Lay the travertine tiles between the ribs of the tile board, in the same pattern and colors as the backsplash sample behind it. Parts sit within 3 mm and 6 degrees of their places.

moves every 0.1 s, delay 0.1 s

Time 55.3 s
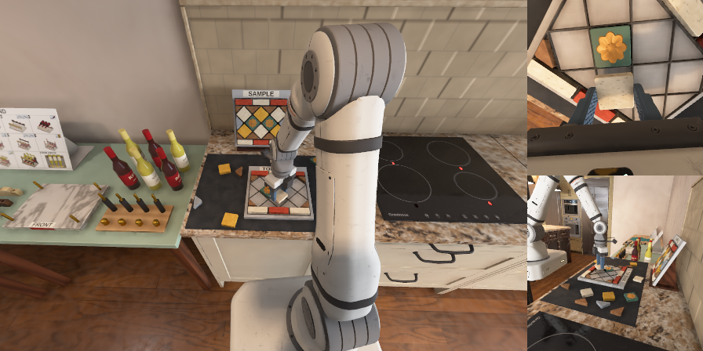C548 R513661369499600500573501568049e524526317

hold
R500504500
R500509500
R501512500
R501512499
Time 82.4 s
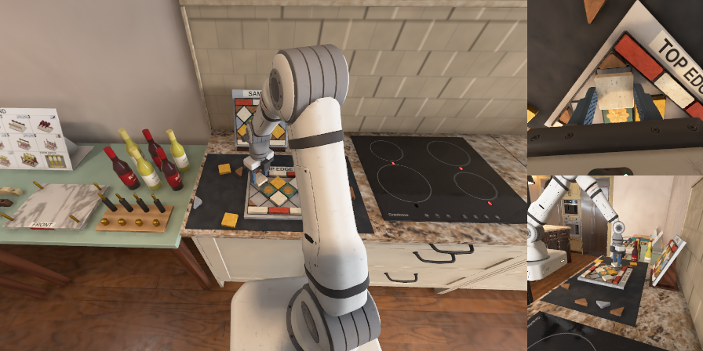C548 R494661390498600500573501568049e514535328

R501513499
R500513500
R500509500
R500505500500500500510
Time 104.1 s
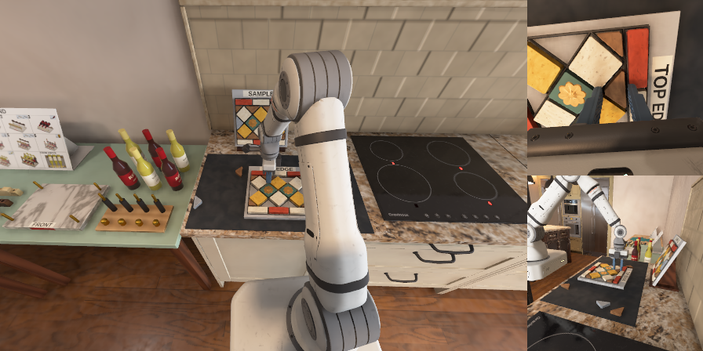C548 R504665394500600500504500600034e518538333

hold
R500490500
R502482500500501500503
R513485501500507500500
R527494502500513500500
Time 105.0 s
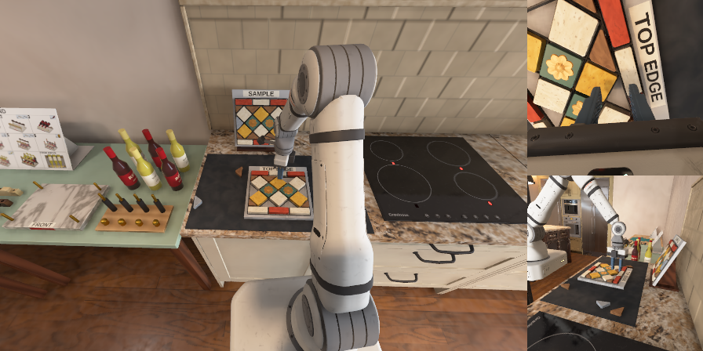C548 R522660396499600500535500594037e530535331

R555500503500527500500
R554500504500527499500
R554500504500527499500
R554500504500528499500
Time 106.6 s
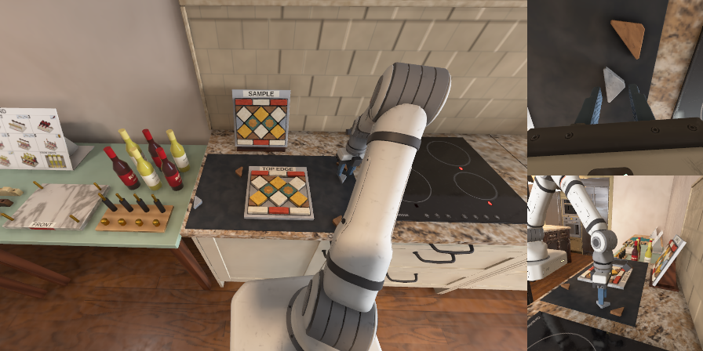C548 R585665400499600500599501512037e560544335

R499505500
R499510500
R500512501
R500509500
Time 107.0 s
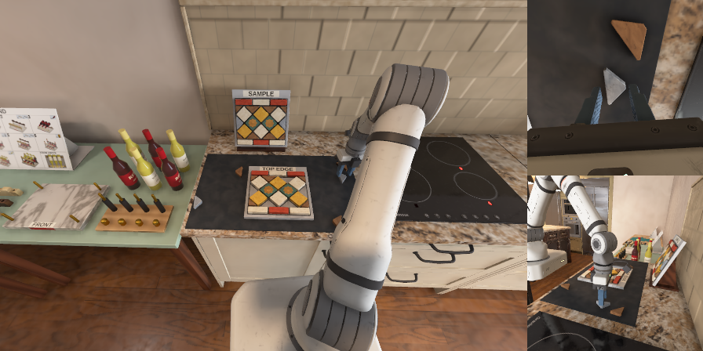C548 R584667400499600500599501512037e560545337

R500505500
hold
R500501500
R500500500500500500463
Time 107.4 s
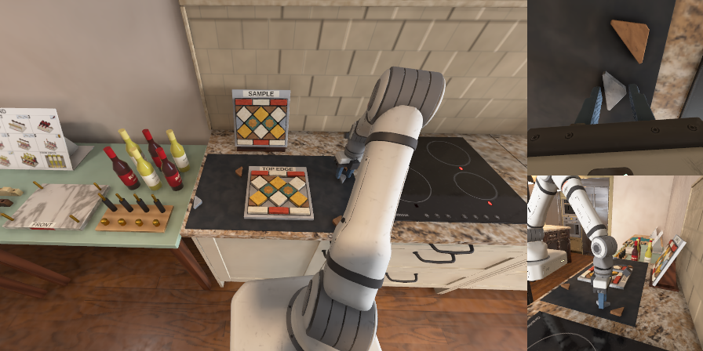C548 R585669400499600500599501512037e560546338

hold
hold
hold
hold
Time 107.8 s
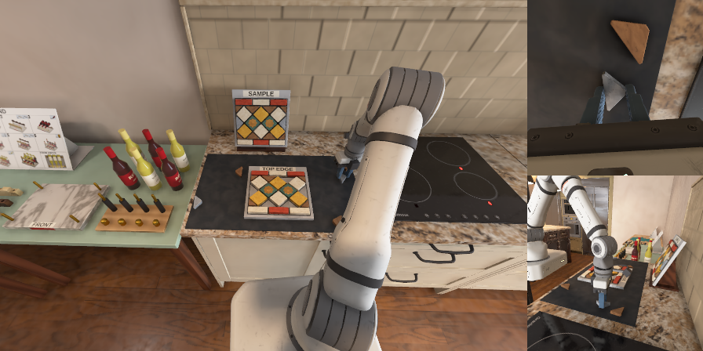C548 R585669400499600500599501512028e560546338

hold
R500488499
R498477499
R486472496500501500500
R472476494500502500500
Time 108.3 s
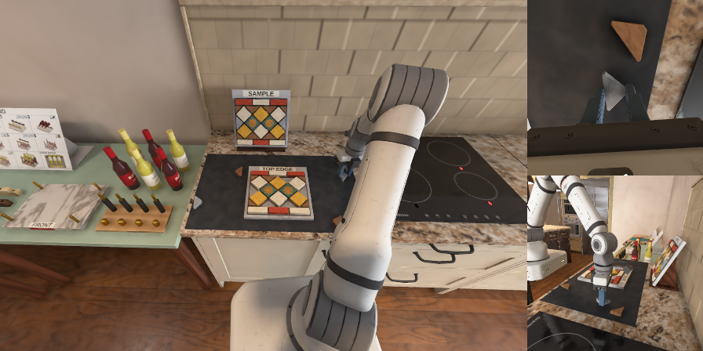C548 R584663400499600500599501511028e558542334

R457485492500502500500
R448494489500502500500
R444499488500502500500
R443500488500503500500
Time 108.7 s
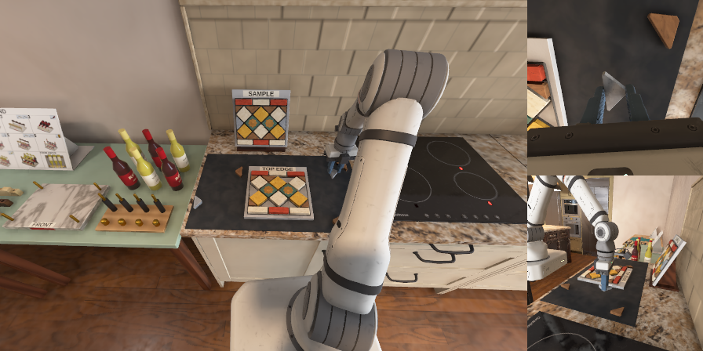C548 R565658396500600501600500508028e547535330

R443500488500503501500
R443500488500502501500
R443500488500502501500
R443500488500503501500
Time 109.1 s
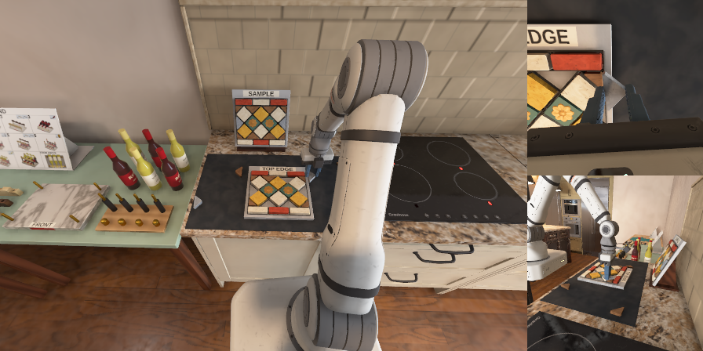C548 R541658391500600501600500505028e536532327

R444500488
R444499488500502501500
R443499488500503500500
R443499488500503500500
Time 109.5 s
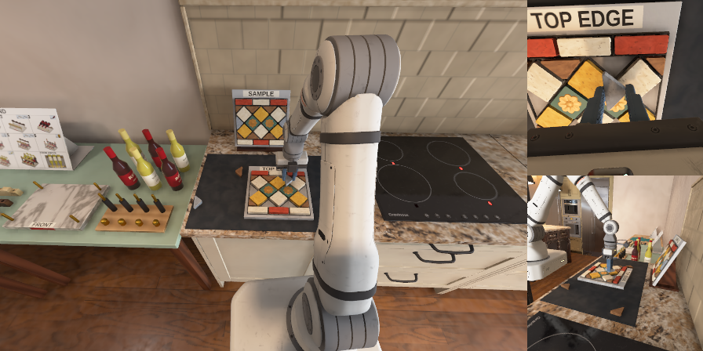C548 R518658386499600501600501501028e525530324

R443500488500502501500
R446501488500502501500
R455503490499502501500
R467504493
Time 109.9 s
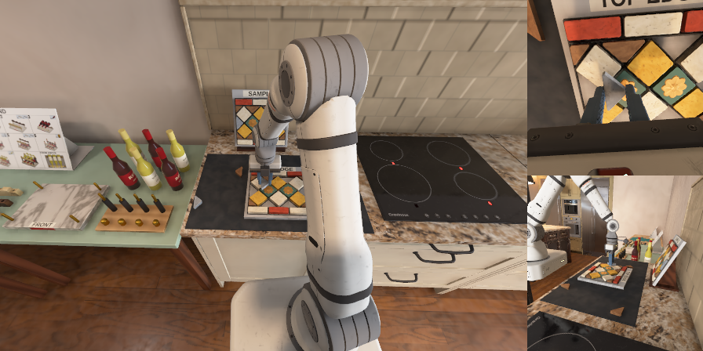C548 R495659381500600501600500498028e514531322

R483503497500501501500
hold
hold
hold
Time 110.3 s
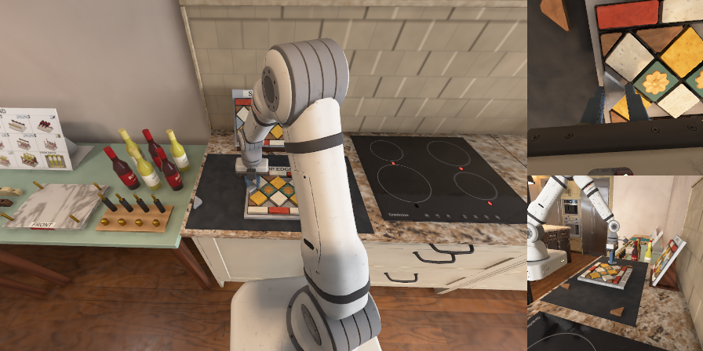C548 R488660380499600500600501496028e512532323

R501505500
R501510499
R501512500
R500510501
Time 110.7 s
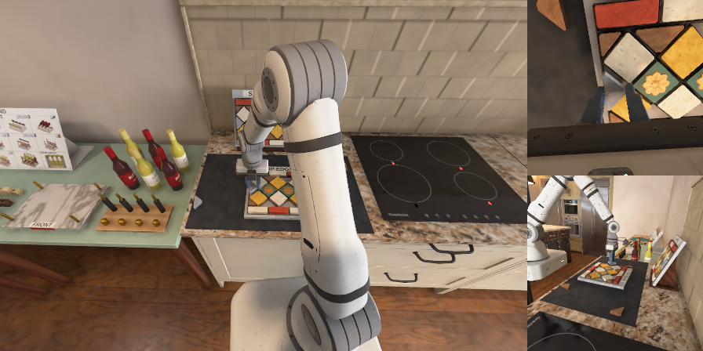C548 R489663380499600500600501496028e511533324

R500506500
R500503499500500500510
R500501500500500500506
hold
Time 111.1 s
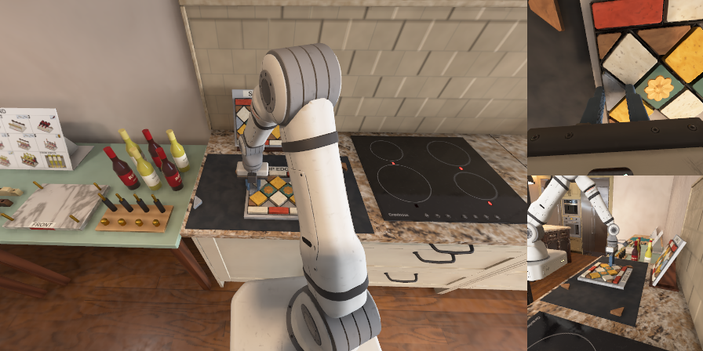C548 R489665380499600500600501496029e511534326

R500500500
hold
hold
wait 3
R500490500
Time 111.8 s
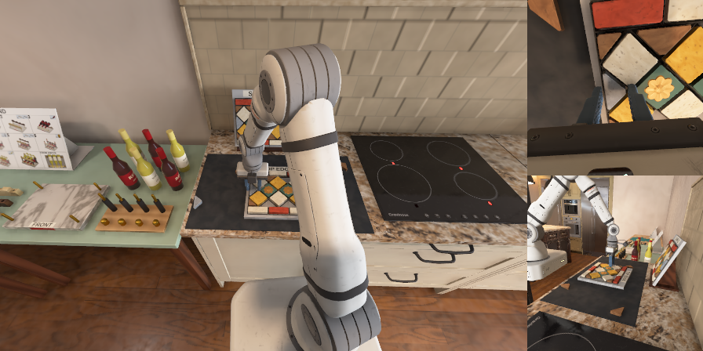C548 R489665380499600500600501496034e511534326

R499482502500500500503
R494485510
R487495521
R480501533500499499500
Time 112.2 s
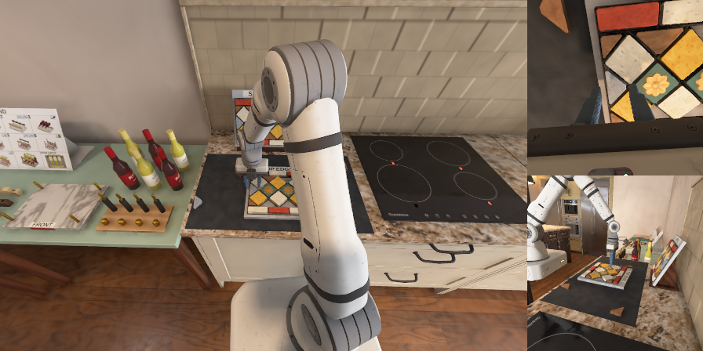C548 R487660383499600500600501496037e510534326

R475501541
R473500543
R474501542
R479507535500500500500
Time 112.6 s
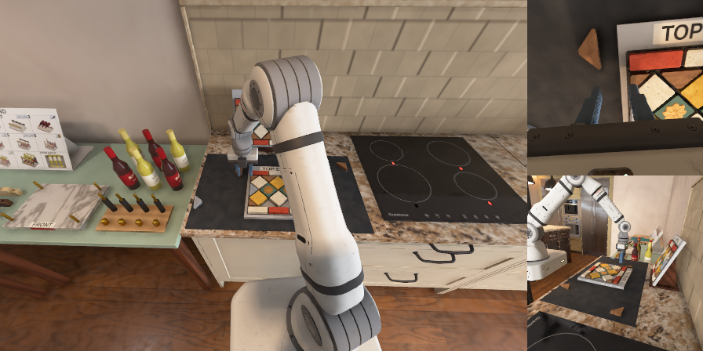C548 R477660400500600500600500497037e505544335

R484512525
R491510513
R497504504
hold
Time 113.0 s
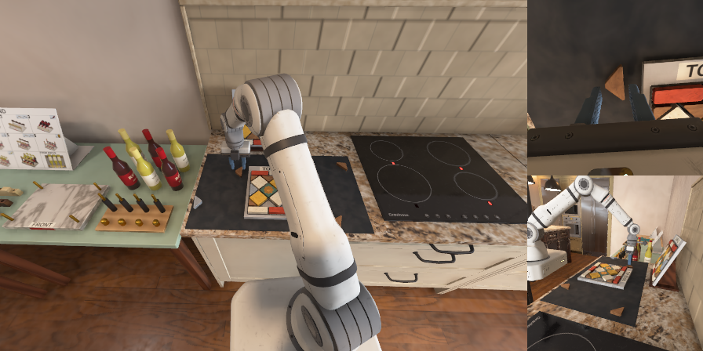C548 R471664409500600500600500497037e502550340

hold
hold
hold
R500506500
R499512500
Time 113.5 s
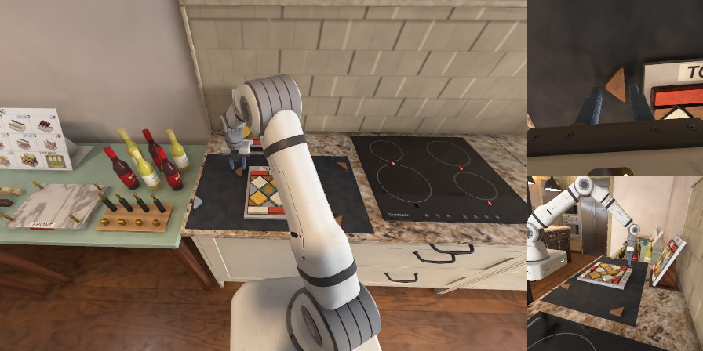C548 R471664409499600500600501497037e502551340

R499514500
R500510499
R501505499
R500502500
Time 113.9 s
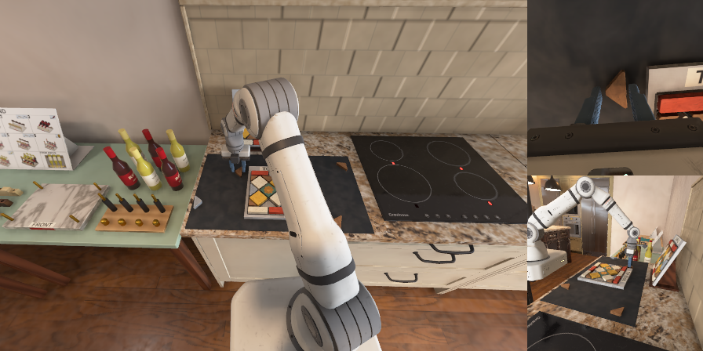C548 R471669408500600500600500497037e501553342

hold
hold
R500500499500499500463
hold
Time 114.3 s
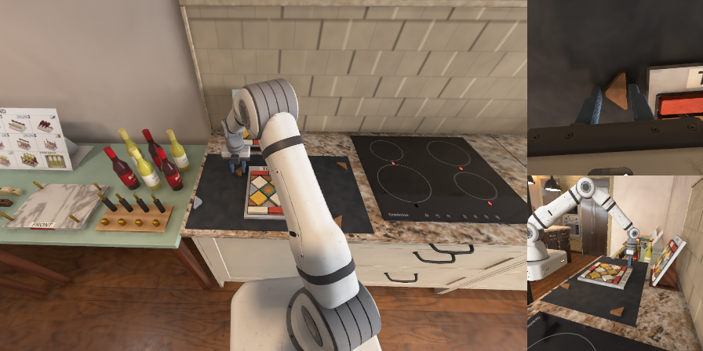C548 R471669409500600500600500498036e501553342

hold
hold
hold
hold
R500488500
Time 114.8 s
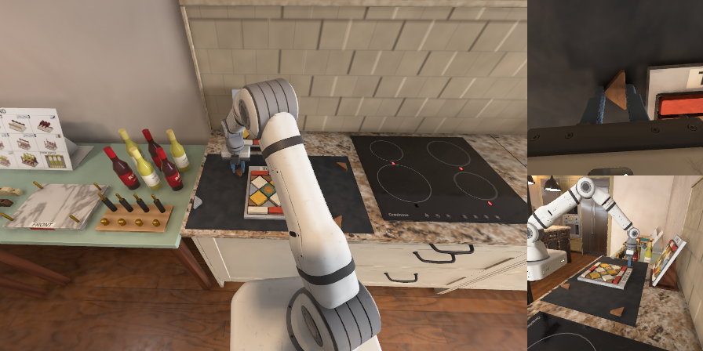C548 R471670408500600500600500498028e501553342

R502477500500499500500
R510471497500492500500
R521476494500483500500
R532485492500474500500
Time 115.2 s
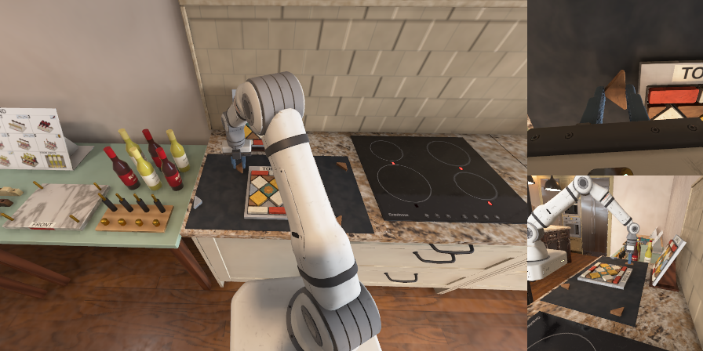C548 R475660407499600500599501510028e505546338

R539495489499468500500
R541500488499466500500
R541500489500465500500
R541499489500465500500
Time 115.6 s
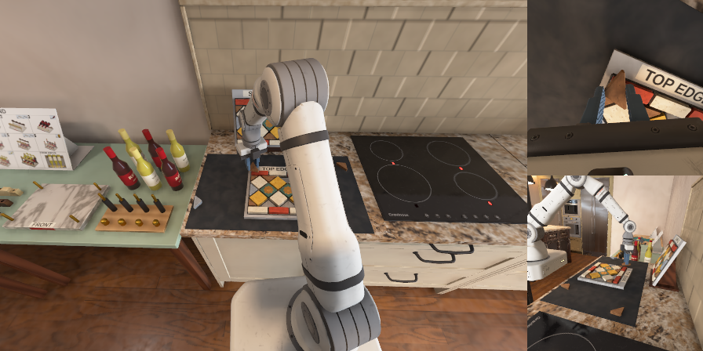C548 R492659403499600500584501555028e513540334

R542499488500464499500
R542500489500464499500
R541500489500465500500
R541500488500465500500
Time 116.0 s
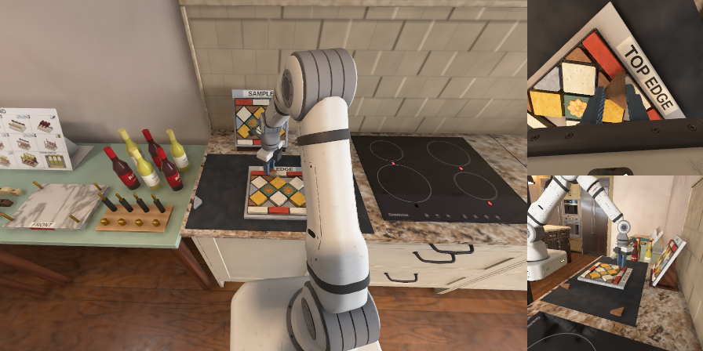C548 R509659398499600500546501589028e522536332

R540500489500466500500
R533502491500472499500
R524505494500479499500
R512504496500488500500
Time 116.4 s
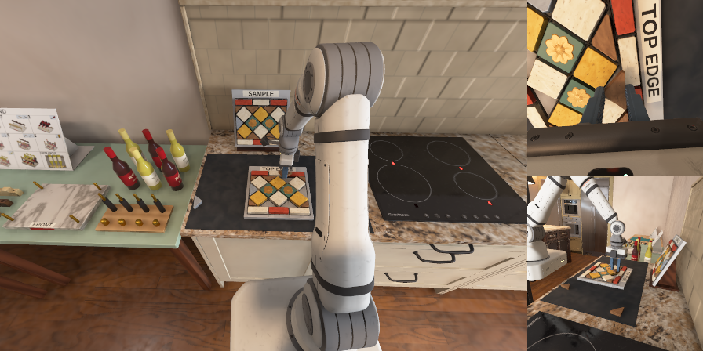C548 R523660394499600500507500600028e528534330

R504501499500496500500
hold
R499500500
hold
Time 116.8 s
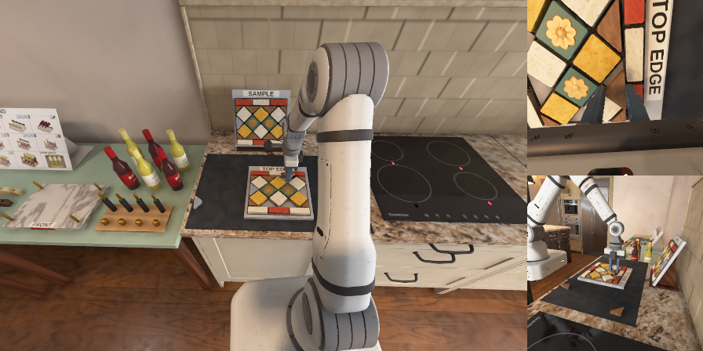C548 R524660394500600500504500600028e529534330

hold
R500504500
R499509500
R499512500
R500510499
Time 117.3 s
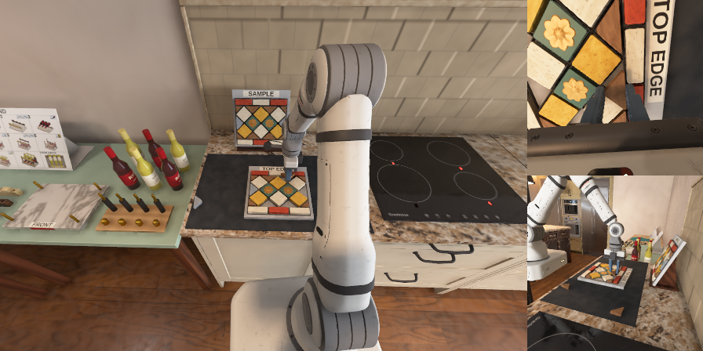C548 R523663394499600500504500600028e528536332

R500507499
R500503500501500500510
R500501500500500500506
hold
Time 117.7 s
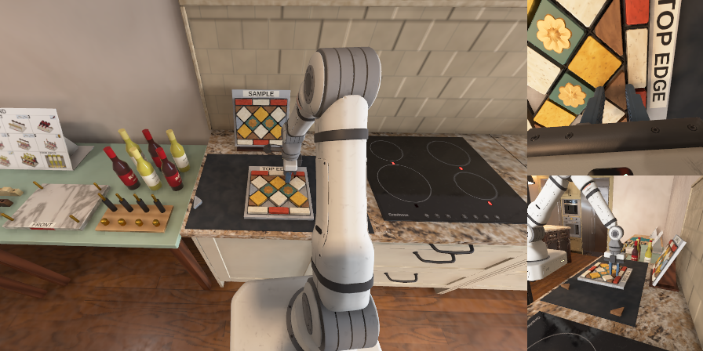C548 R523665394500600500504500600034e528536333

hold
hold
hold
hold
hold
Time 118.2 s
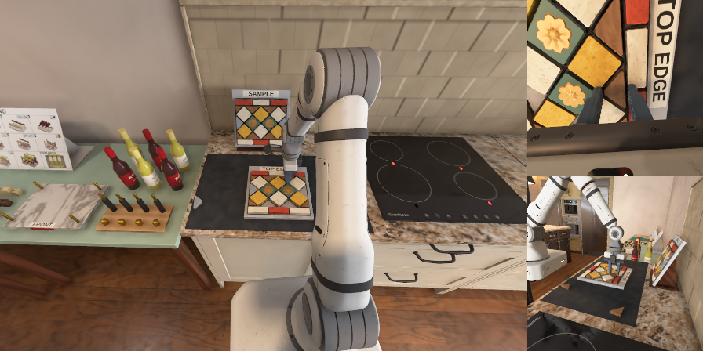C548 R524665394500600500504500600034e528537333

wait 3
R500490500
R502482501500500500503
R513484505501504500500
R526494509500509500500
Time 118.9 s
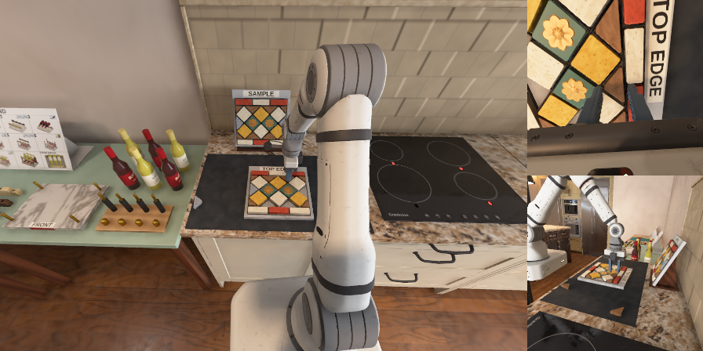C548 R526660395500600500506500600037e530534331

R539500515500514500500
R548501518500518500500
R552500518500519500500
R552499518500519500500
